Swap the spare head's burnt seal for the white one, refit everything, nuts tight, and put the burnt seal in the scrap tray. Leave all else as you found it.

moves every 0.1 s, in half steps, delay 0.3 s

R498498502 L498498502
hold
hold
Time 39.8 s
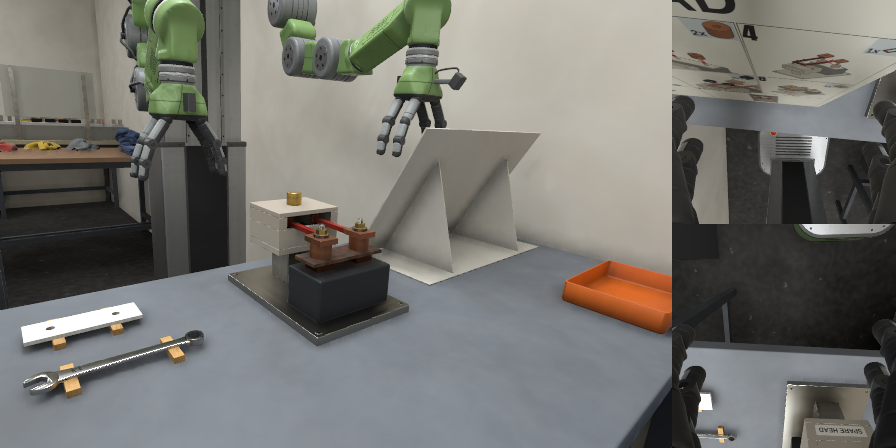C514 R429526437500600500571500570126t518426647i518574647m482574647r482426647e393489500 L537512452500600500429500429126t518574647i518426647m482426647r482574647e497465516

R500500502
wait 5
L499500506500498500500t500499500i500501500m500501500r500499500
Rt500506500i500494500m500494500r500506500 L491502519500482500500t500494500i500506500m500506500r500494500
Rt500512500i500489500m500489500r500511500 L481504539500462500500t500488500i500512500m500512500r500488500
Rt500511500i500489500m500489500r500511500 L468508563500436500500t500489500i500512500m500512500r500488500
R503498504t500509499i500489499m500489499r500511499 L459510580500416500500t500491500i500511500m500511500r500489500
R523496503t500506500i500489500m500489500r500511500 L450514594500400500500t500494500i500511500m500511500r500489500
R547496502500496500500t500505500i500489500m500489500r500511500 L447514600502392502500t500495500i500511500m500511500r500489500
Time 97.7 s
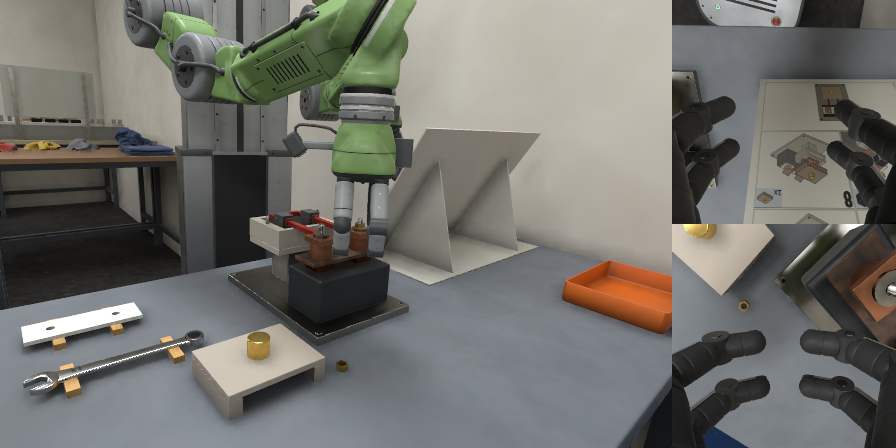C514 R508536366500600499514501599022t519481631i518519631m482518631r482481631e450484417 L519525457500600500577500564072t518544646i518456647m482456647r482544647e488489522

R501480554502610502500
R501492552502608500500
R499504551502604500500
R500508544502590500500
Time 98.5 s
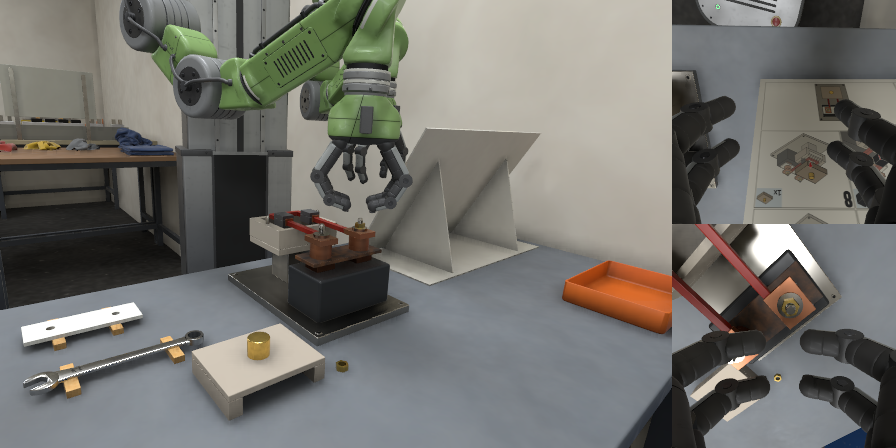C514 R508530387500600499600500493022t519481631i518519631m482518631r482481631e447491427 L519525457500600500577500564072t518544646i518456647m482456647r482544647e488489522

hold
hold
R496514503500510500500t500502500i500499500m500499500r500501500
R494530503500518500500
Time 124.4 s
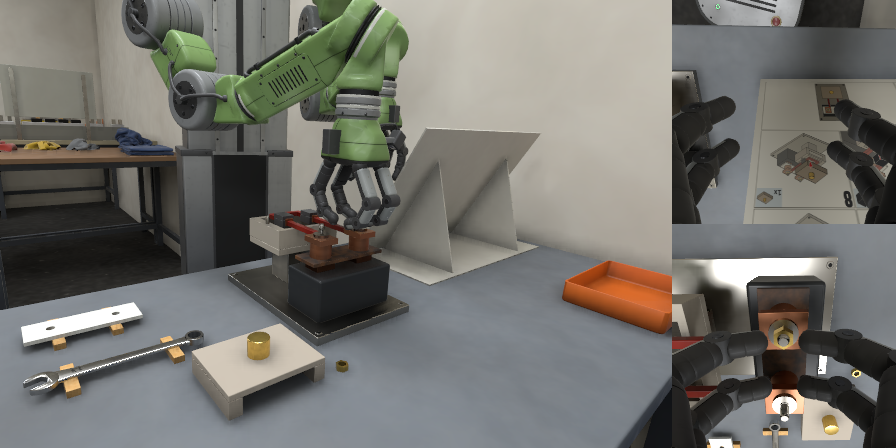C514 R506537390500600500565500424019t519482630i518518631m482517630r482483630e444495430 L519525457500600500577500564072t518544646i518456647m482456647r482544647e488490522

Ri500495500m500495500r500505500
Rt500503500i500495500m500495500r500505500
Rt500499499i500498499m500499499r500501499
Rt500501498i500496497m500497498r500503498
R500500500500494500500i500496497
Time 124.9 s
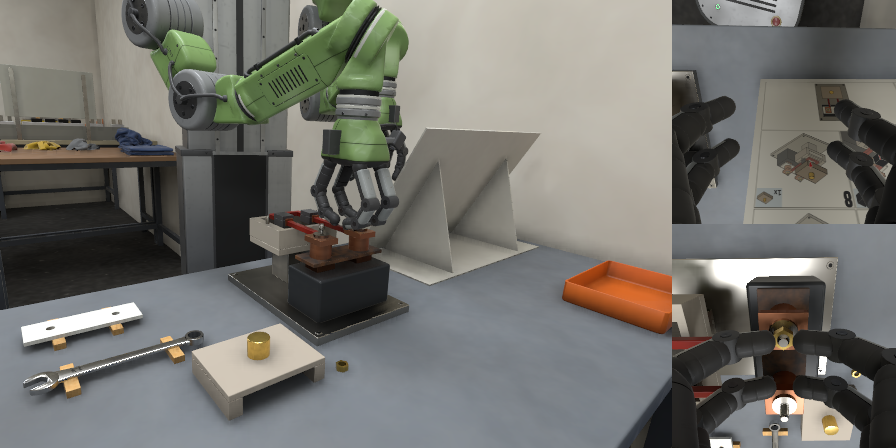C514 R506537391500600500565500424010t519487630i518513631m482513630r482487630e444495430 L519525457500600500577500564072t518544646i518456647m482456647r482544647e488490522

R500500500500486500500t500503499i500495498m500496499r500504499
R502498498500458500500
R507498495500420500500t500504499i500495498m500497499r500503499
R513500494500392500500t500504499i500492497m500497499r500503499
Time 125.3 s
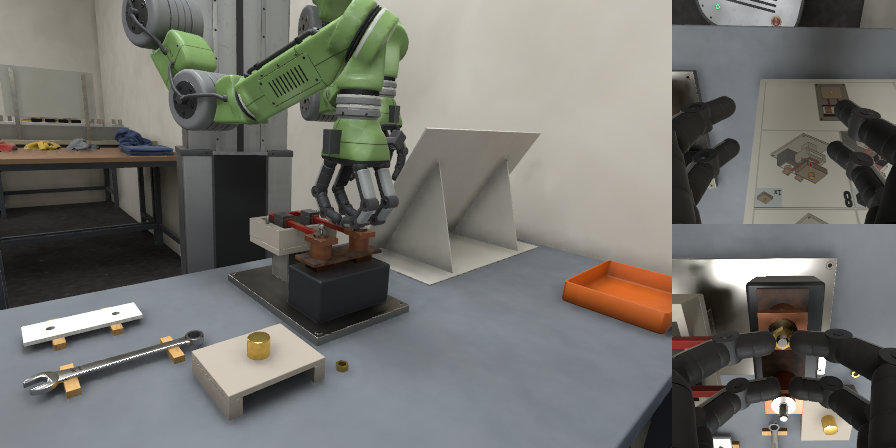C514 R507537390500600500566500425008t519487629i518512630m482510629r482490629e444495430 L519525457500600500577500564072t518544646i518456647m482456647r482544647e488490522

R516500496500380500500t500505498i500491496m500496498r500504498
R516500500500378500500t500506497i500490495m500496498r500504498
R517500504498380500500
R515500508500380498500i500490495
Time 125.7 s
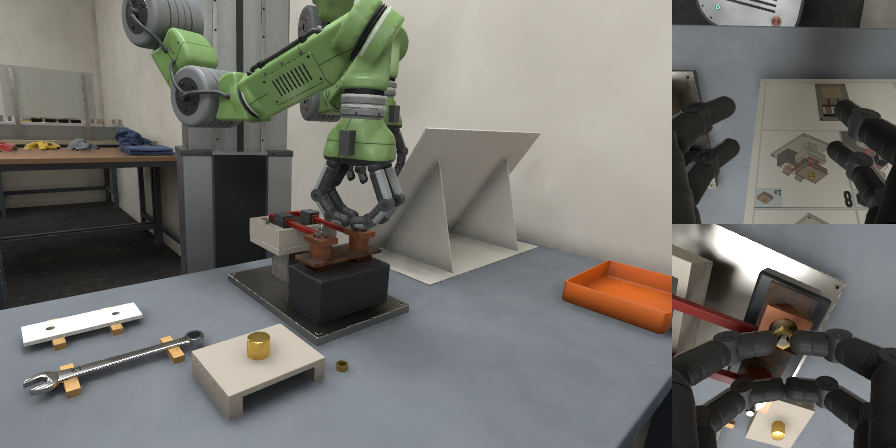C514 R508536389500600500594500465008t519488630i518512630m482507628r482493628e446494429 L519525457500600500577500564072t518544646i518456647m482456647r482544647e488490522

R514500512500380498500
R510502515500380500500
R508502517498380500500
R504500518500380500500
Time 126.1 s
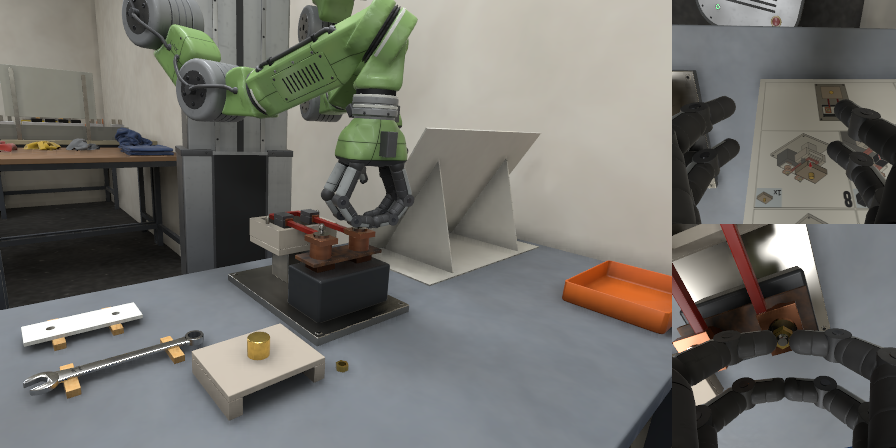C514 R512536390500600500587500549007t519488630i518512631m482506628r482494628e448491428 L519525457500600500577500564072t518544646i518456647m482456647r482544647e488490522

R500500518500380500500
R497502519500380500500
R493500519500380500500
R488500518500380500500
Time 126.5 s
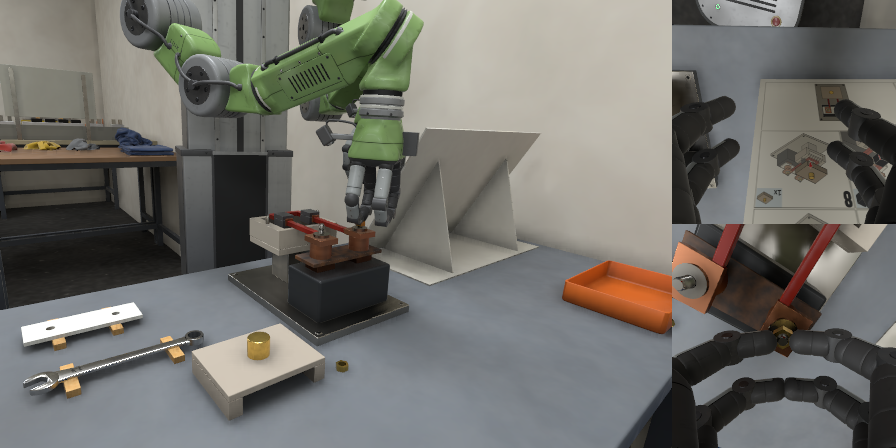C514 R514536393499600500520500598007t519488630i518512631m482506628r482494628e449489430 L519525457500600500577500564072t518544646i518456647m482456647r482544647e488490522

R486502514500380500500
R483502510502380500500
R481500509502380500500
R480502505500380500500
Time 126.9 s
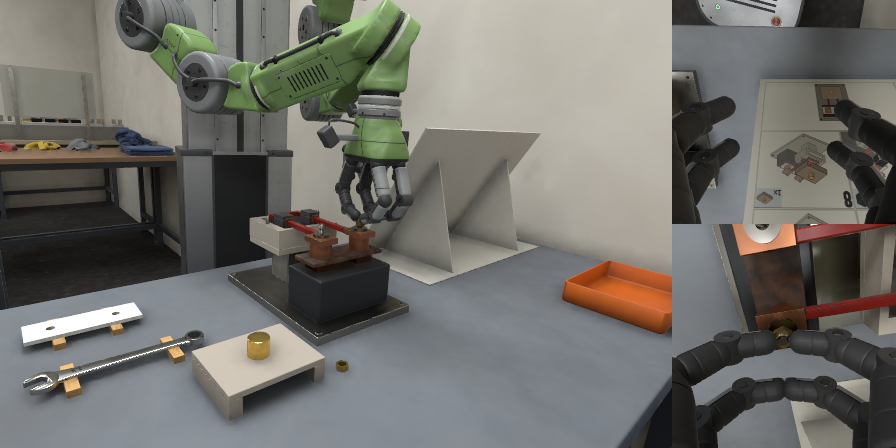C514 R513536396499600499439500579007t519488630i518512631m482506628r482494628e447488432 L519525457500600500577500564072t518544646i518456647m482456647r482544647e488490522

R480502501500382500500
R481500497500380500500
R483502492500380500500
R484500490500380500500
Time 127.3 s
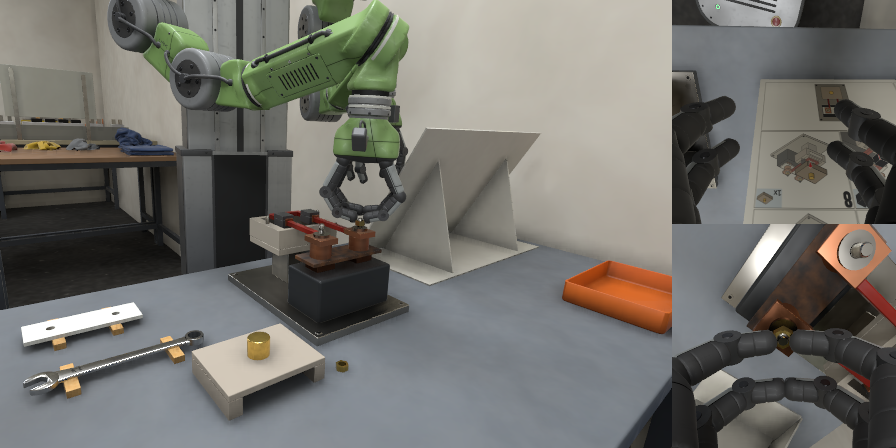C514 R510536398500600500400500506007t519488630i518512631m482506628r482494628e443487434 L519525457500600500577500564072t518544646i518456647m482456647r482544647e488490522

R486500486500380502500
R490502489500404502500
R495502495500450500500
hold
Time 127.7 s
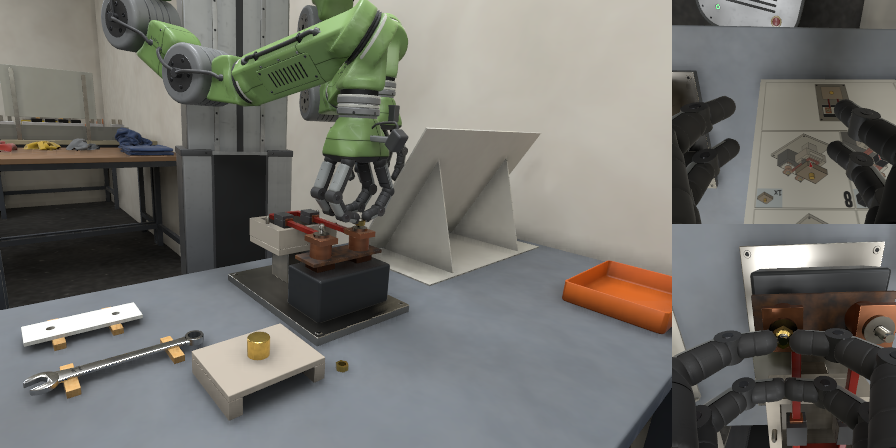C514 R507536397500600499430500428007t519488630i518512631m482506628r482494628e440485434 L519525457500600500577500564072t518544646i518456647m482456647r482544647e488490522

hold
Rt500504498i500493497m500498499r500502499
Rt500501500i500497499m500499500r500501500
Rt500499500i500501500m500501500r500499500
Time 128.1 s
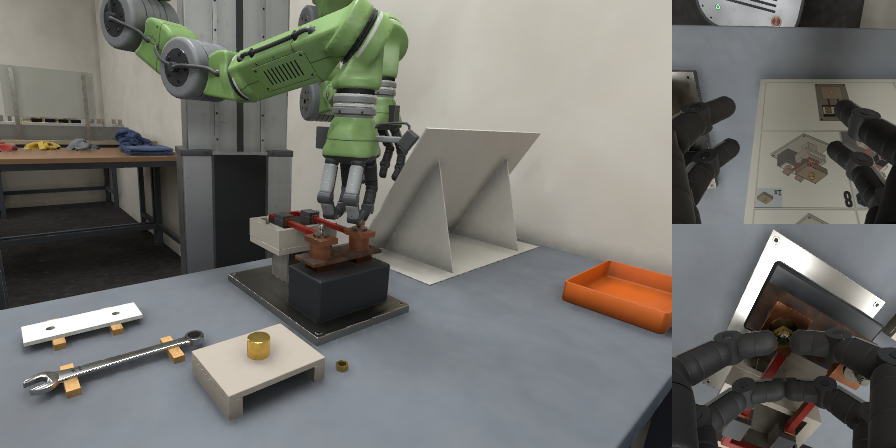C514 R506536395500600500467500406007t519488630i518512631m482506628r482494628e440483434 L519525457500600500577500564072t518544646i518456647m482456647r482544647e488490522

Rt500498500
Rt500497500i500502500m500502500r500498500
Rt500497500i500503501m500503500r500497500
Rt500495500i500506500m500507500r500493500
Rt500497500m500508501r500493501
Ri500503500m500507502r500493502
hold
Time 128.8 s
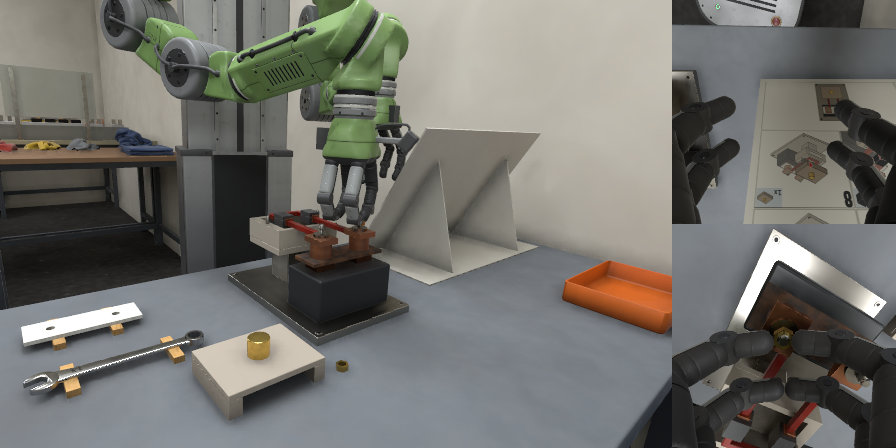C514 R506537395500600500467500406012t519486630i518514631m482508628r482491628e440483434 L519525457500600500577500564072t518544646i518456647m482456647r482544647e488490522

R498498500500504500500
R501498504500528500500
R503498510500558500500
R508500513500588500500
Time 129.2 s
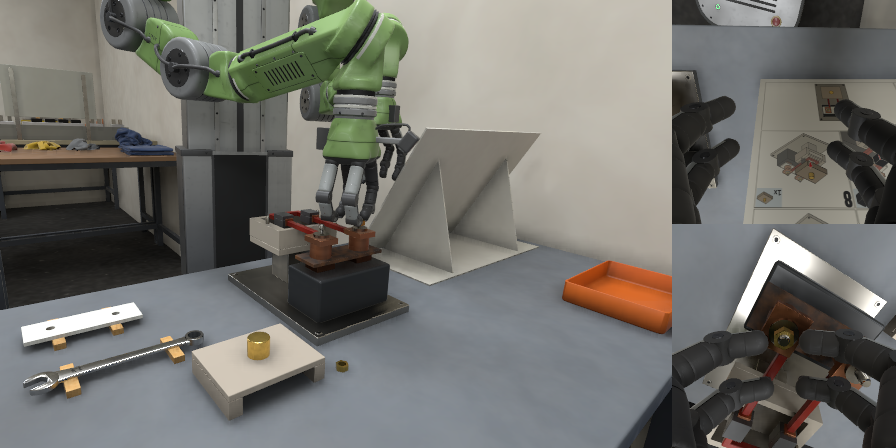C514 R506537395500600500467500406020t519482630i518518631m482516630r482484630e440483434 L519525457500600500577500564072t518544646i518456647m482456647r482544647e488490522

R510498513500606500500
R512500511500614500500e510504501 Le500502500
R515498508500616500500
R515500504500616500500
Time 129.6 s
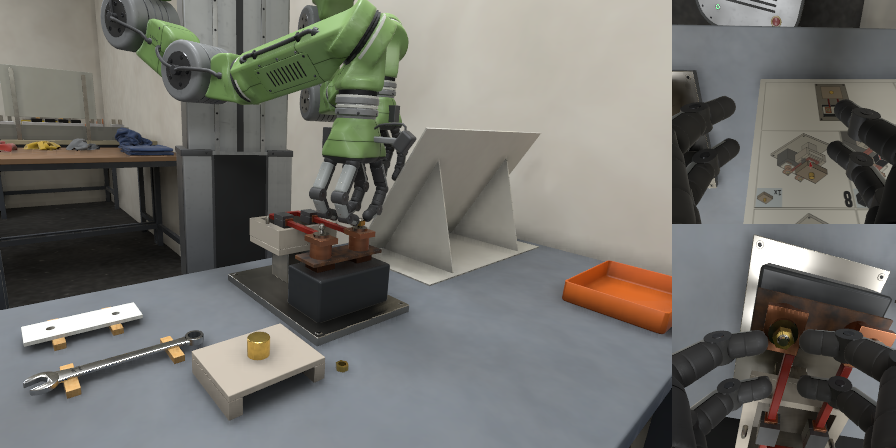C514 R507536396500600500435500424020t519482630i518518631m482517630r482483630e440484434 L519525457500600500577500564072t518544646i518456647m482456647r482544647e488490522

R516498500500616498500
R516498498500616498500
R515498494500616500500
R513500490500616500500
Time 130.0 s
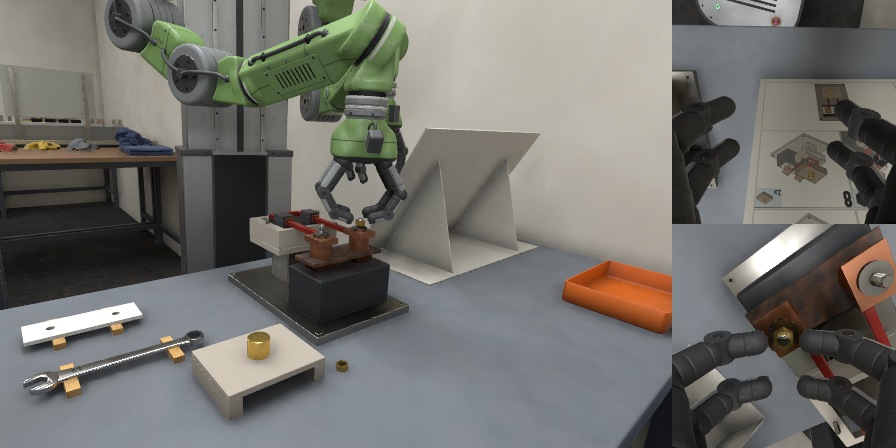C514 R510536398499600500400499496020t519482630i518518631m482517630r482483630e443486434 L519525457500600500577500564072t518544646i518456647m482456647r482544647e488490522

R509498489500616500500
R506498487500616500500
R504498483500616500500
R500500484500616500500
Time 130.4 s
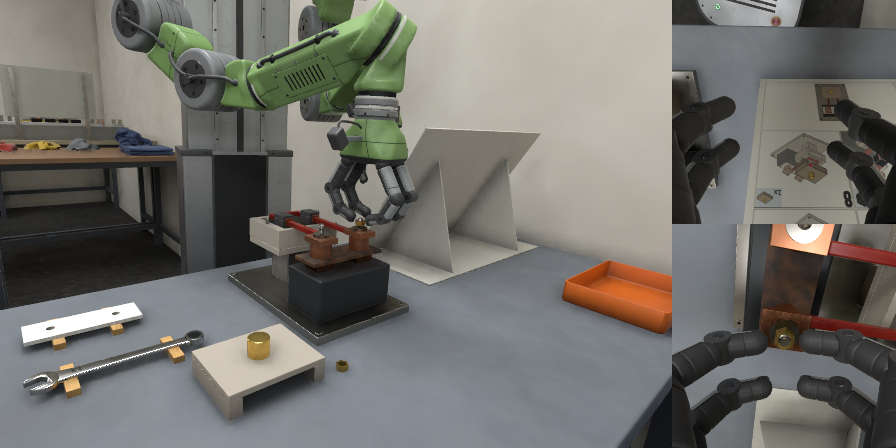C514 R513536396500600500430500571020t519482630i518518631m482517630r482483630e446487432 L519525457500600500577500564072t518544646i518456647m482456647r482544647e488490522

R496500484498616500500
R492498485498616500500
R490498485500616498500
R486498488500616498500
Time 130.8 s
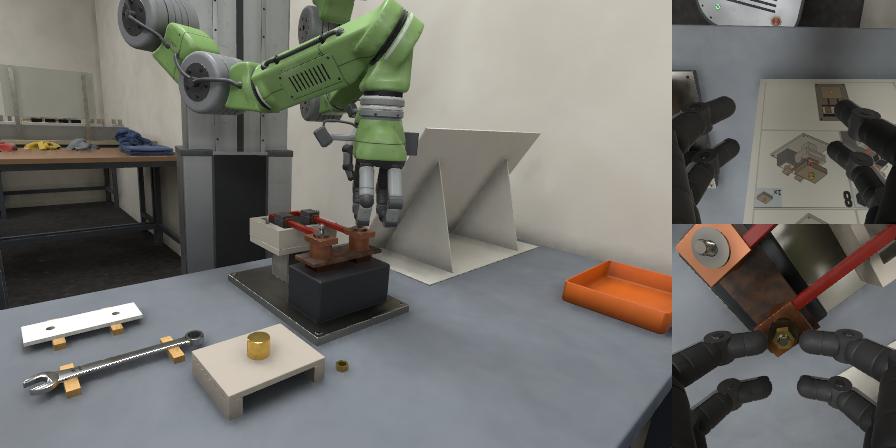C514 R514536393500600500505500600020t519482630i518518631m482517630r482483630e449489430 L519525457500600500577500564072t518544646i518456647m482456647r482544647e488490522

R483498490500614500500
R481498495500616500500
R482500499500616500500
R480500501500616500500
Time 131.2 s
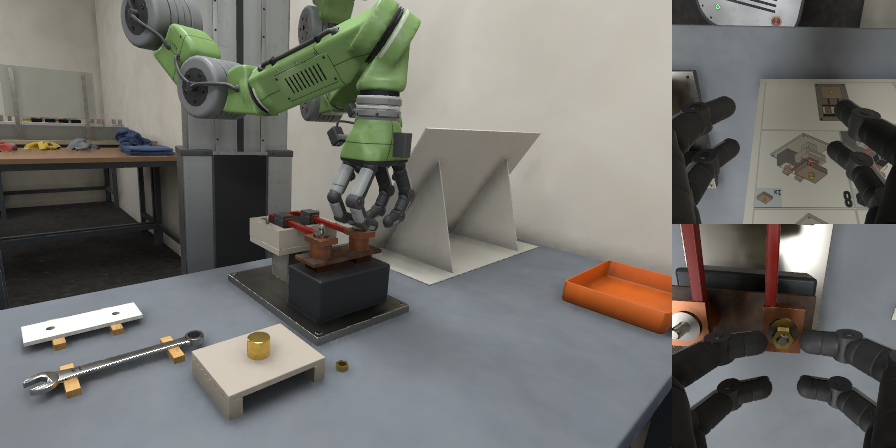C514 R513536390500600500577500564020t519482630i518518631m482517630r482483630e448491429 L519525457500600500577500564072t518544646i518456647m482456647r482544647e488490522

R480498505500616500500
R483498508500616500500
R485500510500608500500
R489500508500568500500
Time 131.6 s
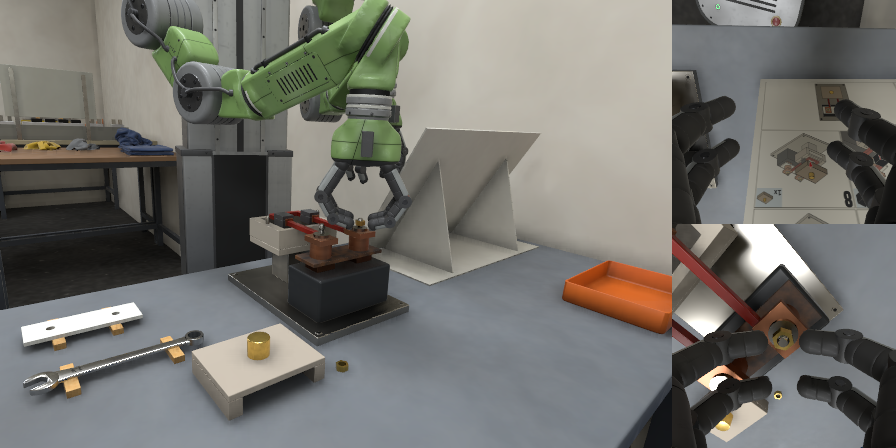C514 R509536389500600500599500486020t519482630i518518631m482517630r482483630e446493429 L519525457500600500577500564072t518544646i518456647m482456647r482544647e488490522

R494500503500526500500
R498498502500504500500
hold
hold
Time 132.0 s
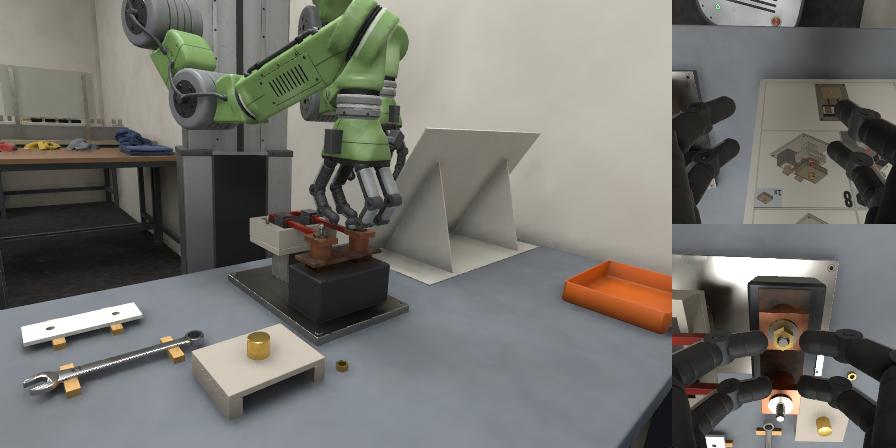C514 R506537390500600500567500425020t519482630i518518631m482517630r482483630e444495430 L519525457500600500577500564072t518544646i518456647m482456647r482544647e488490522

Rt500504501i500497500m500498501r500502501
Rt500506501i500495500m500496501r500504501
Ri500495500m500495500r500505500
Rt500504500i500495500m500495500r500505500
Rt500498500i500495500m500495500r500505500
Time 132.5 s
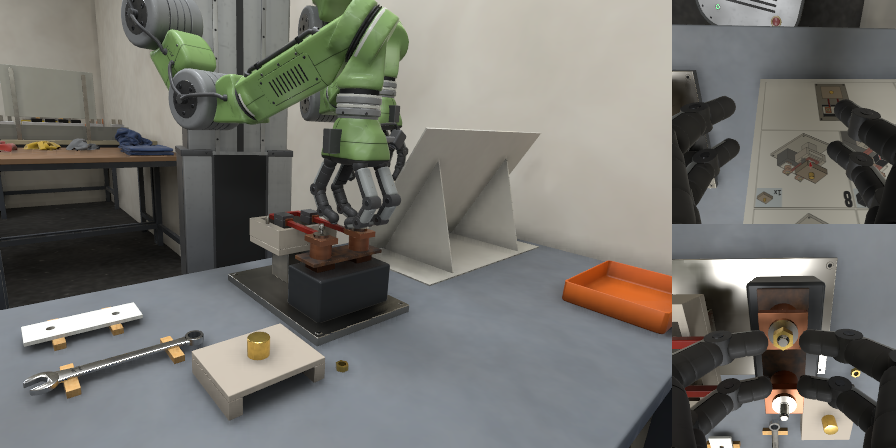C514 R506536391500600500565500424018t519483630i518518631m482517630r482483630e444495430 L519525457500600500577500564072t518544646i518456647m482456647r482544647e488490522

Ri500499500m500495500r500505500
Rm500495500r500505500
Rm500495499r500505499
Rt500502499i500497499m500498499r500502499
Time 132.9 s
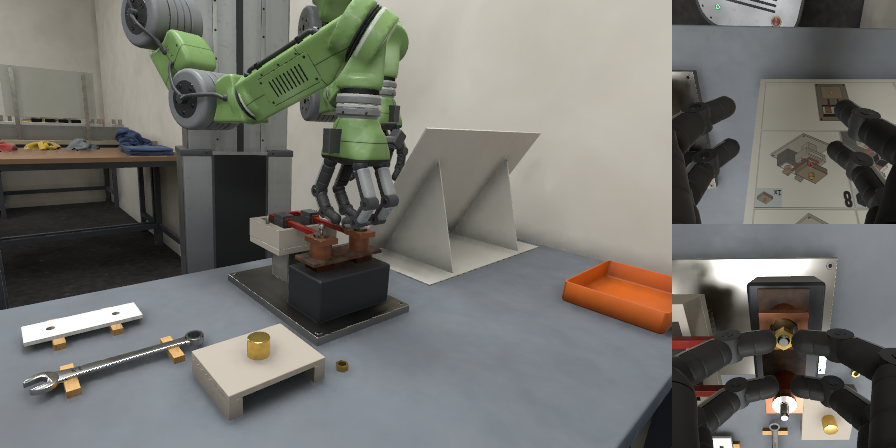C514 R506536391500600500565500424009t519488631i518513631m482511631r482489631e444495430 L519525457500600500577500564072t518544646i518456647m482456647r482544647e488490522

Rt500505498i500493497m500496497r500504497
hold
Rt500504498i500493497m500496497r500504497
Rm500496498r500504498
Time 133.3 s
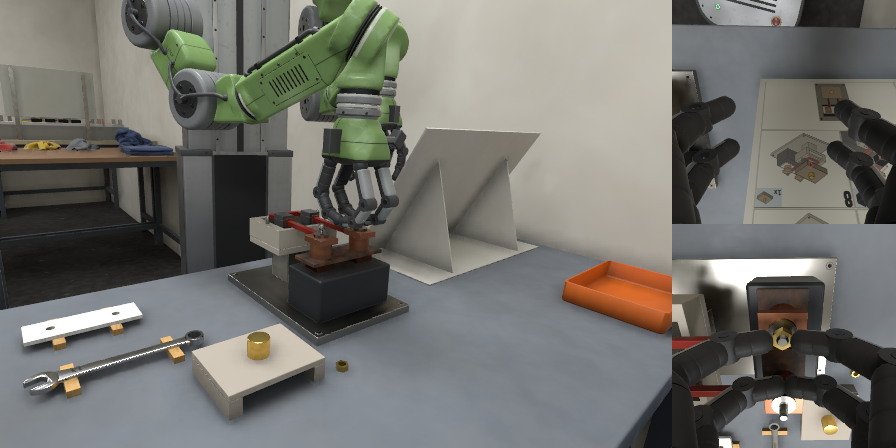C514 R507536390500600500565500424010t519486631i518512631m482507631r482493631e444495430 L519525457500600500577500564072t518544646i518456647m482456647r482544647e488490522

R498500500500490500500
R500500500500474500500
R505500495500438500500
R509500495500404500500
R514500496500384500500
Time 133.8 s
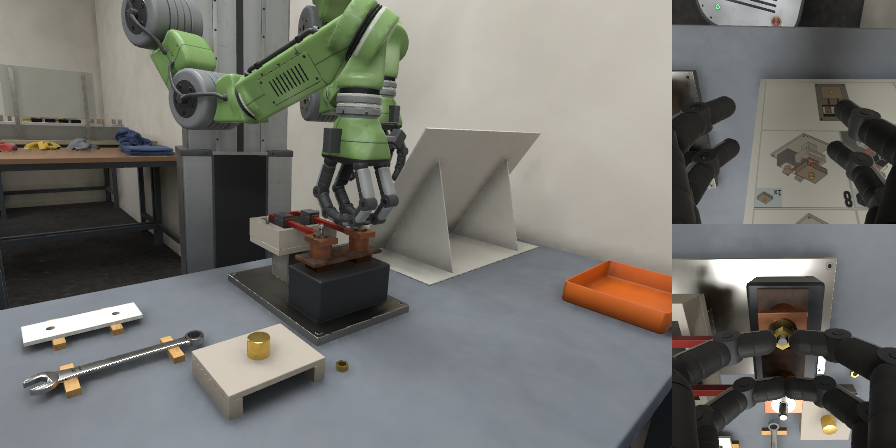C514 R507536390500600500567500426007t519488630i518511631m482506630r482494630e444495430 L519525457500600500577500564072t518544646i518456647m482456647r482544647e488490522

R516500498498380500500
R516500502498380500500t499504498i500492496m500495497r500505497
R515500506500380500500i500491495m500494497r500506497
R514500510500378500500
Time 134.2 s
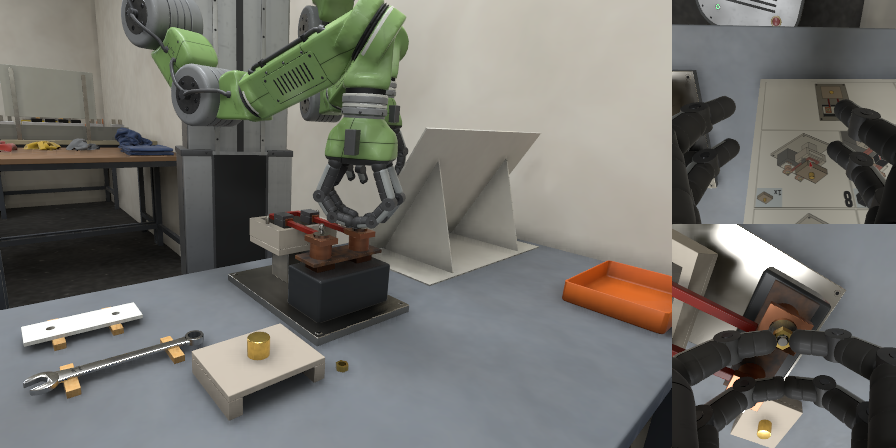C514 R509536389500600500597500476007t519488630i518511631m482506630r482494630e446493429 L519525457500600500577500564072t518544646i518456647m482456647r482544647e488490522

R512500511500380498500
R510500515500380498500t500505497i500490494m500493496r500507496
R506500515500380500500
R502500518500380500500
